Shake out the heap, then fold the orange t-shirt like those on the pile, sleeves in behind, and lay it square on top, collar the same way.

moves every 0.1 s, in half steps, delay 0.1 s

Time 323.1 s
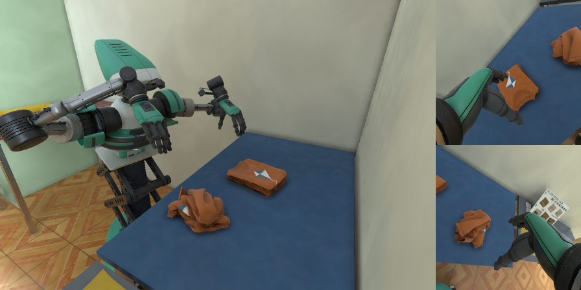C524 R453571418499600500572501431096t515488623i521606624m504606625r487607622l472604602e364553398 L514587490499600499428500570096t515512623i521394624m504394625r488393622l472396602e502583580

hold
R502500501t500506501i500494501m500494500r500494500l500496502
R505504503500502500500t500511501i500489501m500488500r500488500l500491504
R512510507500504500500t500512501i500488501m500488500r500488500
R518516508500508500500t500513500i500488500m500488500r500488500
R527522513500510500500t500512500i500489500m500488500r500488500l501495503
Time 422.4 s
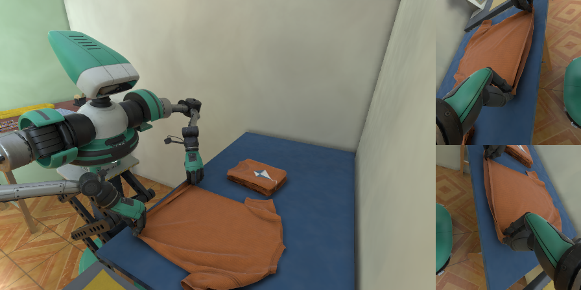C524 R433637392492600497593508535000t517545623i523558627m504549624r487555623l471556610e343567343 L471637460498600508481491598000t514456623i522448625m505445626r487445623l471444610e464580565

Rt498477501i498513498m501522501r501511499l501512500 Lt501522501i499481499m499484499r500485500
Rr501508499l501507499 Li499486500r500492499l501492499
Rt499494501i499502500m500503500r500504499l501504499 Lt501505500i500496500m500497500l501497499
hold
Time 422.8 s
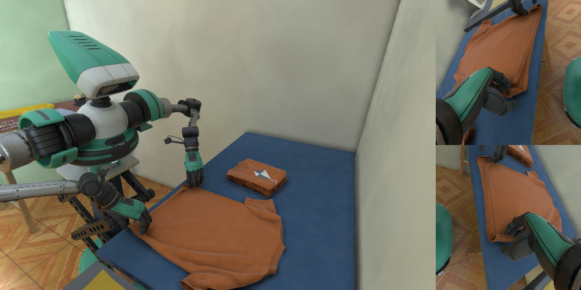C524 R433637392492600497593508535032t515523624i521570625m504571625r488568622l472570609e343567343 L471637460498600508481491598032t515477624i521430625m504430625r487431622l472429609e464580565

Rt500502500i500498500m500498500 Lt500499500
Lt500499500i500501500
Rm500499500
hold
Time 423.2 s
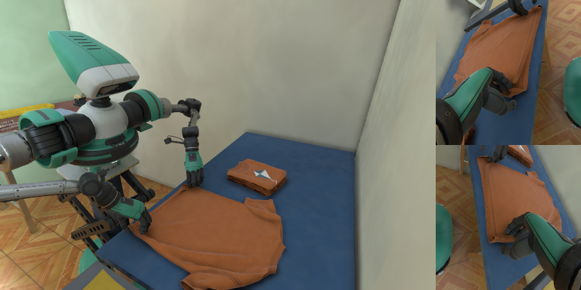C524 R433637392492600497593508535029t515525624i521569625m504569625r487569622l473571609e343567343 L471637460498600508481491598030t515476624i521431625m504431625r487430622l473429609e464580565

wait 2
R500496500499498502500t500495500i500505500m500504499r500504500l500504500 L500496500t500505500i500495500m500495500r500495500l500495500
R500490500498498504500t500493500i500507500m500506499r500506500l500506500 L500490500502502501500t500506500i500494500m500494500r500494500l500494500
R501480498497496505500m500506500 L502480501504504500500
R504472497499496506500r500503500l500503500e511482497 L503472499506506501500
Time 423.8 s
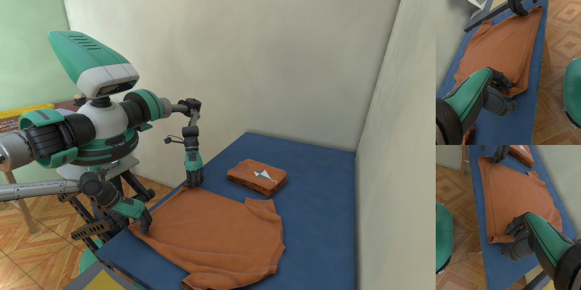C524 R433636392491599496593510536039t515520624i521574625m504573625r487574622l473576609e344566343 L471636460498600509482490598039t515480624i521426625m504426625r487426622l473424609e464580564

R505464496497494510500 L504464500509506500500
R506458497494492511500 L507456499509508500500
R509454500495492509500 L512450500506510501500
R514450503497492505500 L519444499502510501500
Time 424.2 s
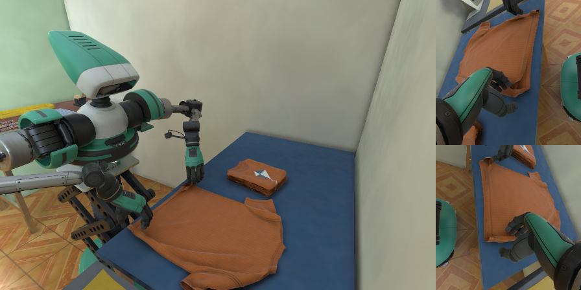C524 R434628391485599493590517540042t515518624i521575625m504575625r487576622l473578609e348562342 L472628461498599515487485598041t515481624i521425625m504425625r487425622l473423609e467581561

R526446514500492500500 L532438499497510501500
R542444528501492498500 L547434498495510502500
R557448542502490496500e574452502 L559434496493512501500e514488487
R566452550504492497500e585450508 L567438494491512500500
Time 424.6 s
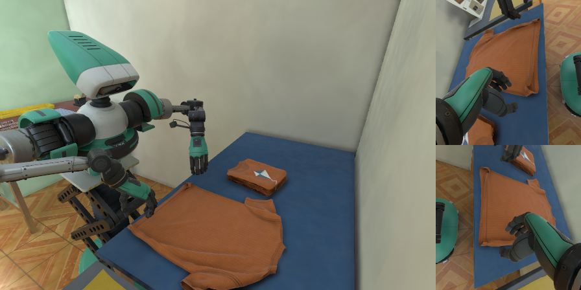C524 R440618395485599492588517545042t515518624i521575625m504575625r487576622l473578609e358555342 L479616460499599513494487599041t515481624i521425625m504425625r487425622l473423609e469579559

R566462554502492496500e586456513 L569446490491512500500
R560472556503492495500e582468518 L567454486491510500500
R553482557503490495500 L567462482494508499500
R546486553506490494500 L566468479496508500500
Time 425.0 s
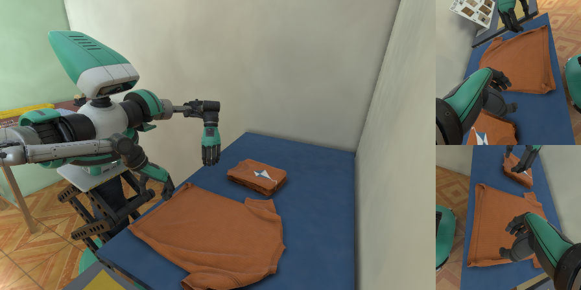C524 R452611404487599492585515550042t515518624i521575625m504575625r487576622l473578609e371549344 L491607458499600508501492600041t515481624i521425625m504425625r487425622l473423609e472580556

R541492554506490494500 L567472478496508500500
R538494555506490494500 L569474474496506500500
R535494560504490493500e555488524 L571476471496506498500
R533494564504490493500e553488524 L572480469498506499500
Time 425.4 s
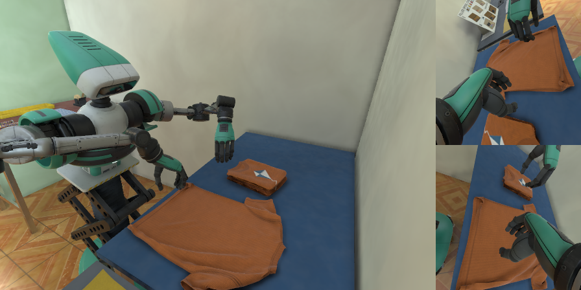C524 R462609417492600495582510557042t515518624i521575625m504575625r487576622l473578609e386546349 L507600452499600504507496600041t515481624i521425625m504425625r487425622l473423609e480583543

R530494566504490493500e553486529 L573480467496508500500
R525496566506490494500 L572482464496506500500
R522496564506490494500 L568486464496506498500
R519498561505492496500 L563488464496506498500
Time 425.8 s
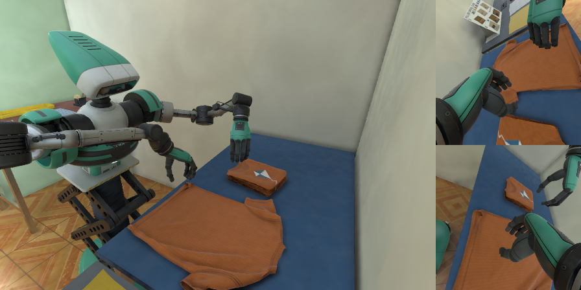C524 R468608430496600497578505563042t515518624i521575625m504575625r487576622l473578609e396544354 L522597445499600502512498599041t515481624i521425625m504425625r487425622l473423609e486582529

R515498552503492495500 L556492469
R512498545503494495500 L548494474498504499500
R508498536502496496500 L539496478
R504498530503496499500 L530498482498502499500
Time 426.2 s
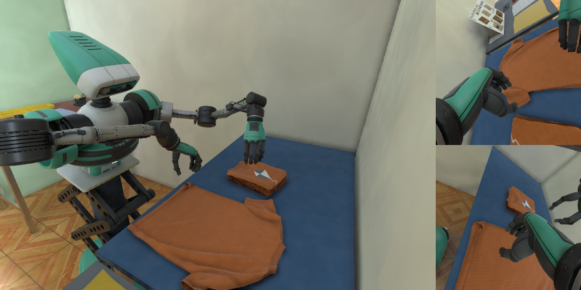C524 R471608440499600499575501567042t515518624i521575625m504575625r487576622l473578609e403544359 L532596439499600501515499599041t515481624i521425625m504425625r487425622l473423609e488579517

R503500520 L519498486
R502500513501498498500 L511500492
L506498497
R501498503
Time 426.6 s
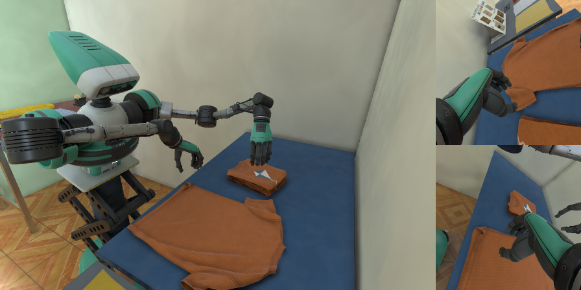C524 R472608444499600500573501568042t515518624i521575625m504575625r487576622l473578609e405544360 L536596436499600500516500599041t515481624i521425625m504425625r487425622l473423609e488578514

hold
hold
hold
R498506499e503516495 L498506499
R500522500502500501500e510560482 L501524498e503536490
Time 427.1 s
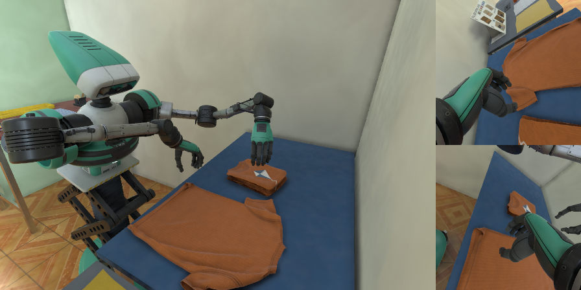C524 R472608444500600500573500568042t515518624i521575625m504575625r487576622l473578609e405544360 L536596436500600500516500599041t515481624i521425625m504425625r487425622l473423609e489577514

R501542498e518604476 L501546498502502501500e507570483
R504556497e523626474 L502562496e510592478
R504558497e523622479 L504562497e511592483
R500548500500500500500e522604485 L501548498e512580486
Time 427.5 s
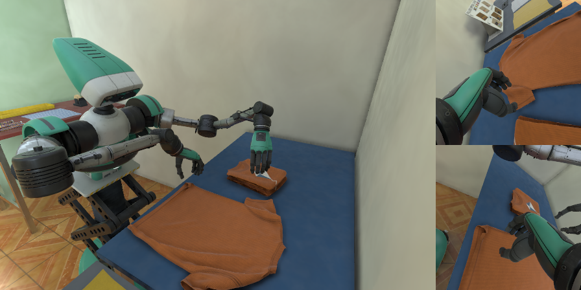C524 R473619444499600501573500568042t515518624i521575625m504575625r487576622l473578609e409567356 L537607436499600501516500599041t515481624i521425625m504425625r487425622l473423609e490594511

R497542501e521596487 L496538503500500500500e513574489
R496534503e522592489 L495530502e514572487
R496522503498500499500e524586493 L497518501498500499500e516564484
R499504502e517556498 L497500501e509536487
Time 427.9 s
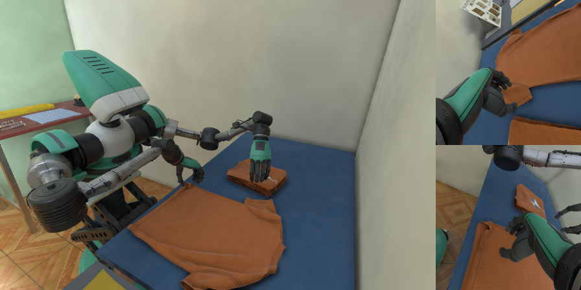C524 R472626444499600500574500568042t515518624i521575625m504575625r487576622l473578609e414586353 L537614436499600500516500599041t515481624i521425625m504425625r487425622l473423609e493608508

Le504510493
hold
R495502502
hold
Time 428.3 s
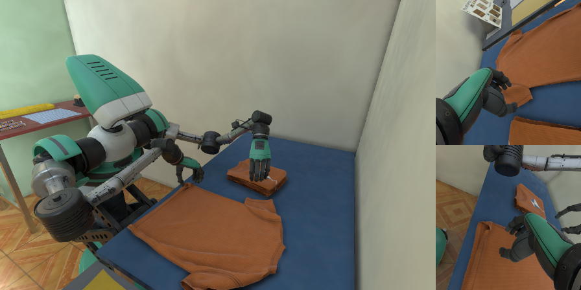C524 R472625444500600500574500568042t515518624i521575625m504575625r487576622l473578609e415588353 L536613437500600499516501599041t515481624i521425625m504425625r487425622l473423609e493609507

Rt500502500m500499500r500499500l500499500 Lt500499500m500501500r500502499l500502500
R501502503t500505500i500496500m500495500r500495500l500495500 L503504499t500495500i500504500m500505500r500506499l500505500
R502500505501498498500t500505500 L505506498l500505500
R504504514t500504500i500496500m500495500r500495500l500496500 L512514495t500496500i500504500m500505500
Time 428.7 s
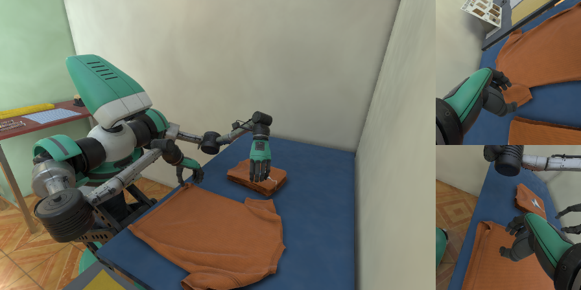C524 R472625444499600500574500568037t515521624i521573625m504572625r487573622l473575609e415589353 L537613436499600500516500599036t515479624i521427625m504428625r487428621l473426609e493610507

R508508518500496500500i500496500l500498500 L519524494t500499500i499500500m500501500
R512510525500496500500t501507499r500499500 L523532492501500498500t501487497i499506499m500504499l500501500
R511512526500496500500t500499500i500501500 L524536493t500499500i500502500m500501500
R510514528500494500500t500505500i500498500m500498500 L524538493t500491498i500505499m500503499
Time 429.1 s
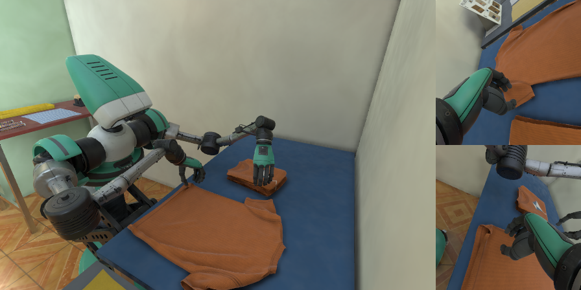C524 R474627449500600500572500570027t516527624i521569625m504569625r487569622l473572609e418589357 L541619435500600500517500599023t516470623i521432625m504432625r487430621l473428609e493610505

R509516525500494500500t499498501i500499500m499500500 L523540495t499505502i500499501m500499501
R510516524501494498500m500501500 L521542495m500499500
R509518525501494498500m500501500 L518542496
R507520524500494500500t500499500 L515540497
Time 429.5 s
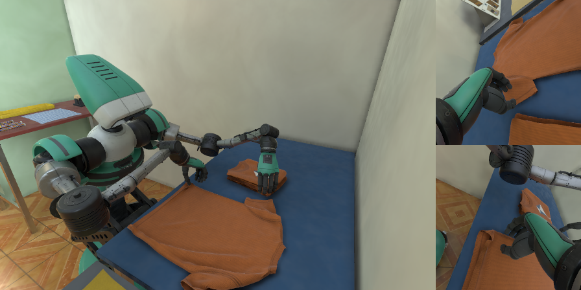C524 R476631454500600500568499573028t515525625i521568625m504569625r487569622l473572609e422591360 L545628434500600500516500599028t515474625i521431626m504432625r487430621l473429609e493611504

R506520522500494500500 L513538498t500501500
R503516515 L509532500
R501510510500498500500 L504520500
R502506505500498500500 L502510501
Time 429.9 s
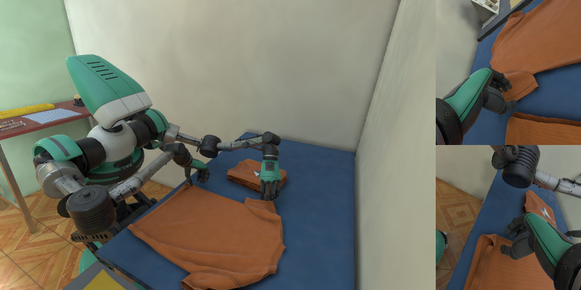C524 R477634457500600500566500575029t515525625i521568625m504569625r487569622l473572609e424593363 L547634433500600500516500599029t515475625i521431626m504431625r487430621l473429609e492613503

hold
hold
hold
R498502499 L500502500
R498506499 L500506500
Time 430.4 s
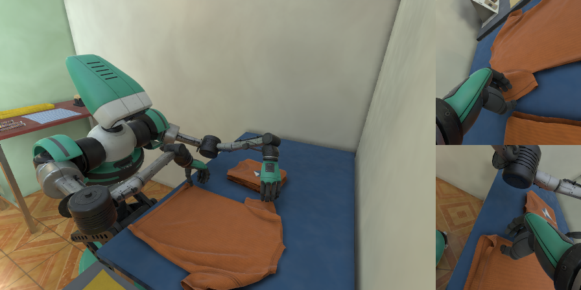C524 R477634457500600500566500575029t515525625i521568625m504569625r487569622l473572609e424593363 L547635433500600500516500599029t515475625i521431626m504431625r487430621l473429609e492613503

R500512500 L498512499
R500516500 L498516499
R499518502 L500518500
R498518499 L500516500
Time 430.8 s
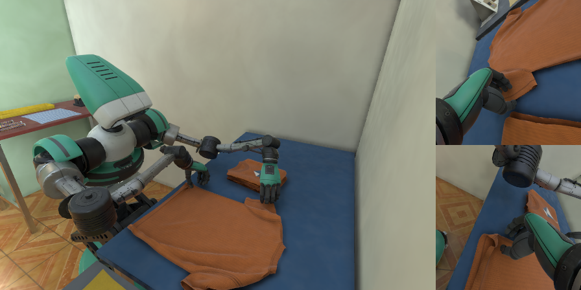C524 R477638457500600500566500575029t515525625i521568625m504569625r487569622l473572609e424594363 L547638433500600500516500599029t515475625i521431626m504431625r487430621l473429609e491615503

R500514500 L500514500
R500510500 L500510500
hold
hold
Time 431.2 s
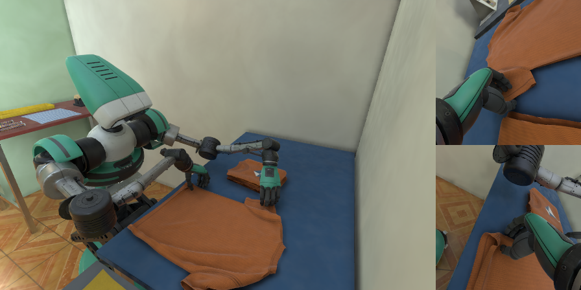C524 R477640457500600500566500575029t515525625i521568625m504569625r487569622l473572609e424595363 L548640433500600500516500599029t515475625i521431626m504431625r487430621l473429609e491615504

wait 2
R500502500 L499502502
R500504500
L500504500
R500506500 L500504500i501500500
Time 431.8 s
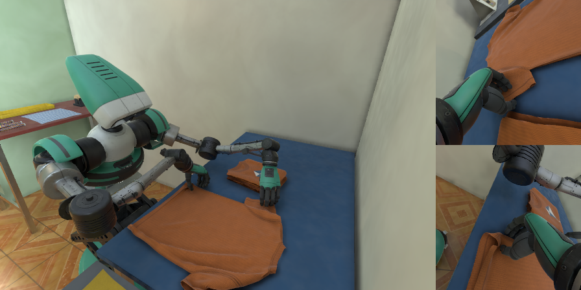C524 R477640457500600500566500575029t515525624i521568625m504569625r487569622l473572609e424595363 L547640433500600500516500599029t515475625i521431626m504431625r487430621l473429609e491616504

hold
L500504500502500501500
R500506500t501500500 Li500499500
Lm500499501
hold
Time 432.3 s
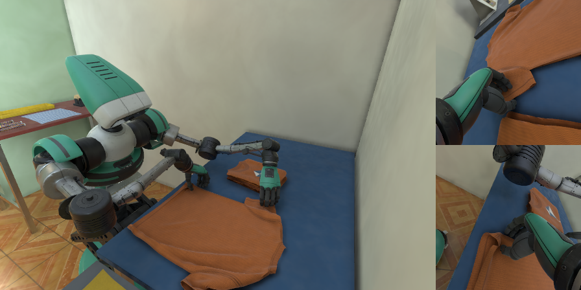C524 R477640457500600500566500575029t514525624i521568625m504569625r487569622l473572609e424596363 L547640433500600500516500599028t515475625i521432625m504432625r487430621l473429609e491615503

R498506499t501505500i500496500m500495500r500495500l500495500 Lt500494499i500504500m500504500r500504500l500505500
R497506496 L499504497t500494500m500505500
R496504495t501505500i500496500m500495500r500495500l500495500 Li500505500m500505500r500504500l500505500
R496506495t501505500i500496500m500495500r500495500l500495500 L499502497t500496500i500505500m500505500r500504500l500505500
R496506495t500504500i500496500m500495500r500495500l500495500 L499502497t500495500i500504500m500505500r500504500l500505500
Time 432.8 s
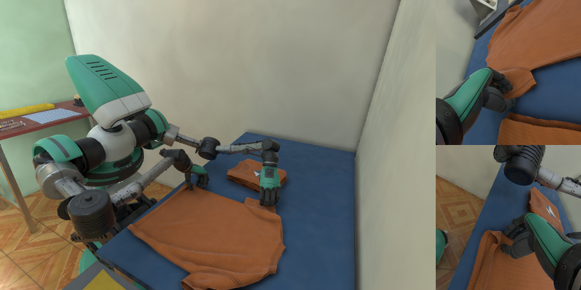C524 R477640457500600500566500575019t514529624i521563625m504563625r487563622l472565609e423596362 L547640433500600500516500599017t515469625i521437625m504438625r487435621l472435609e491615503

R496504495t501504500i500496500m500495500r500495500l500495500 L500502496t500495500i500505500m500505500r500504500l500505500
R496504495t501504500i500496500m500495500r500495500l500495500 L500502496t500495500i500505500m500505500r500504500l500505500
R497504494t501504500i500496500m500494500r500495500l500495500 L500502496t500495500i500505500m500505500r500504500l500505500
R497504494t501504500i500496500m500494500r500495500l500495500 L497502496t500495500i500505500m500505500r500504500l500505500
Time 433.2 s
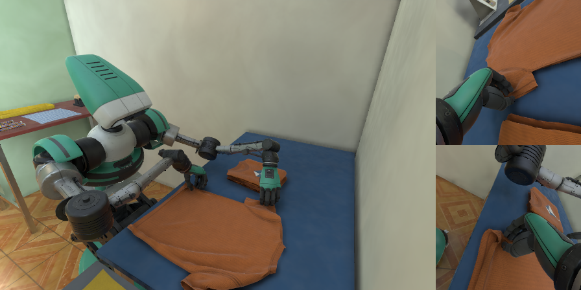C524 R476640456500600500566500575009t515534624i521558625m504557626r487557622l472559609e423596361 L547640432500600500516500599005t515464625i521443625m504444625r487441621l472442609e491615502

R494504494t500504500i500496500m500494499r500494500l500495500 L498502495t500494500i500505500m500505500r500504500l500505500
R496504495t500504500i500495500m500494499r500494500l500494500 Lt500494500i500506500m500505500r500504500l500505500
Rt500504500i500495500m500494499r500494500l500494500 Lt500492500i500506500m500505500r500504500l500505500
Rt501504500i500495500m500494500r500495500l501495500 Lt500492499i500507499m500506500r500504500l500505500
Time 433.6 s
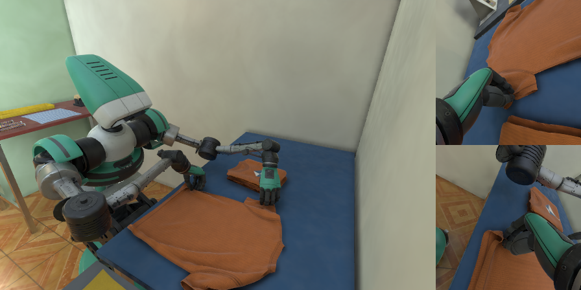C524 R475640455500600500566500575000t515538624i521554626m504551626r487550622l472552609e422596360 L547640431500600500516500599000t515461626i521447626m504448626r487446621l472448609e491615502

Rt500505500i500494499 Lt501486495i499508497m500504498r500508500
Rt500506500i500494498 Lt503466485i498518492m501510494
Rt501505499i500497499 Lt506451473i497526487m501514492
Rt503521492i499488496m501493496 Lt508448468i497529484m501516491
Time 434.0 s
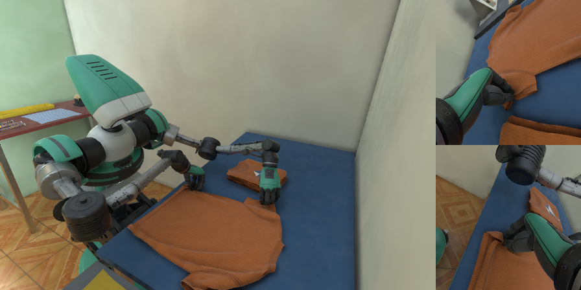C524 R475640455500600500566500575000t514539626i521551626m503549627r487547622l473549609e422596360 L547640431500600500516500599000t515459626i521449626m505449626r487453621l472451609e491615502

Rt505537481i498480491m502488493
Rt507546470i497473486m502485491 Lt508451470i497525486
Lt509456471i497524486
hold
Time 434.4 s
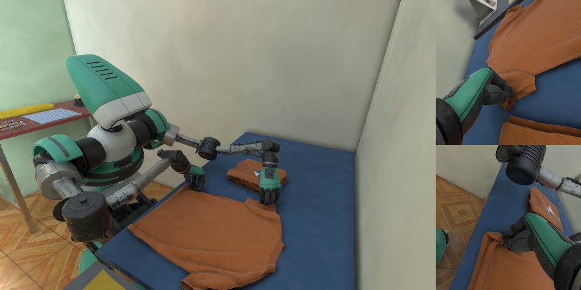C524 R475640455500600500566500575000t515542624i521550625m504548626r487547622l473549609e422596360 L547640431500600500516499599000t513452624i521453625m504449626r487454621l472451609e491615502

hold
Ri497474485
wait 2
R498502499 L500498500
R498498499501500498500 L500492500
R498496499 L499484497
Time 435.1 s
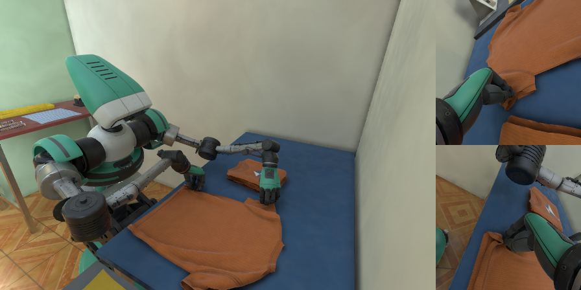C524 R475640455500600500566500575000t515542624i521550625m504548626r487547622l473549609e422596360 L547640431500600501516499599000t513452624i521453625m504449626r487454621l472451609e491615502

R499492497503500499500 L497478496503502499500t509458472
R497490496503500499500i496474486 L495472493i496525486
R497486496504502497500 L495472493503504499500
R496486495 L492470489
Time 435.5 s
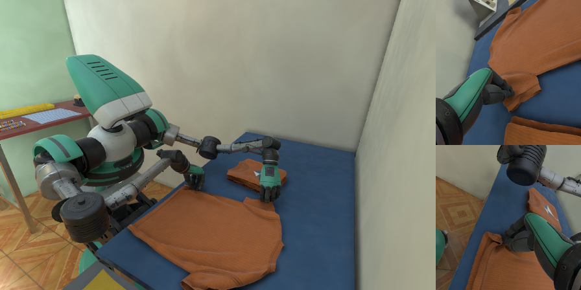C524 R475639454501600502566498575000t515543624i522550625m504548626r487547622l473549609e421596359 L547636430500600502517498598000t513450623i521452625m504449626r487454621l472451609e492613501

R495484493502500496500 L491468484503504499500
R494484490502500496500t507544471 L487468479t502507501i499498500m500500499r500496500l501496500
R492484489504500497500 L485466473503504499500
R492484486504500497500 L482468470503504499500m500501499l500497500
